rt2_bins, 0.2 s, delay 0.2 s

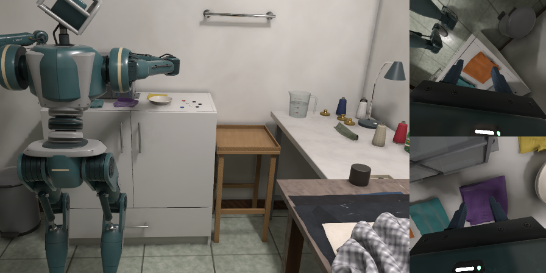R 511 -150 906, 28 -1 -96, 1 -100 1, 50. L 424 219 996, -3 -3 -100, 87 49 -4, 63. Base. Camera -1501 -429 1416, 93 -8 -35, -7 -100 4

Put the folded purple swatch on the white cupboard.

0 116 125 133 128 129 128 125 128 127 129 130 126 99 115 128 128 128
